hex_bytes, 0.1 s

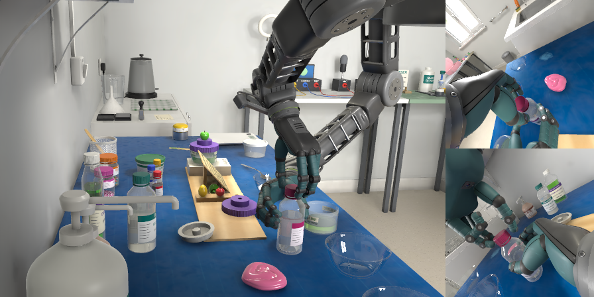R 147 358 863, 23 31 -92, -97 -5 -25, 44, tips 17 16 124, 22 75 125, 5 75 125, -12 72 121. L 147 298 859, 0 100 0, -51 -1 86, 44, tips 15 -17 124, 24 -77 125, 6 -76 125, -10 -40 66. Base. Camera 433, 1 25 97, 100 -3 0

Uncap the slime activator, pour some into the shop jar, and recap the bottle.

800800800800800800B32800800800800800800800800800800800800800800800800800800895800800800800800800800800800800800800800800800
